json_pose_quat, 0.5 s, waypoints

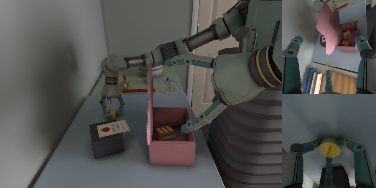R 652 -176 20, 11 17 -98, -83 56 0, 50, tips 0 -33 147, 29 17 146, -28 16 147. L 367 232 322, 48 -67 -56, -86 -50 -14, 142, tips 0 82 147, 71 -41 147, -71 -41 147. Base. Camera 466 610 509, 4 -90 -44, -100 -2 -5
{"right": {"position": [0.652, -0.176, 0.020], "rotation": [0.091, -0.464, 0.880, 0.050], "gripper": 0.050, "thumb": [0.000, -0.033, 0.147], "index": [0.029, 0.017, 0.146], "middle": [-0.028, 0.016, 0.147]}, "left": {"position": [0.367, 0.232, 0.322], "rotation": [0.177, 0.747, -0.470, 0.436], "gripper": 0.142, "thumb": [0.000, 0.082, 0.147], "index": [0.071, -0.041, 0.147], "middle": [-0.071, -0.041, 0.147]}, "base": [0.000, 0.000, 0.000]}

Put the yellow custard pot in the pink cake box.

{"right": {"position": [0.603, -0.207, 0.083], "rotation": [0.110, -0.493, 0.862, 0.044], "gripper": 0.036, "thumb": [0.000, -0.030, 0.146], "index": [0.025, 0.015, 0.145], "middle": [-0.024, 0.014, 0.145]}, "left": {"position": [0.368, 0.232, 0.321]}}
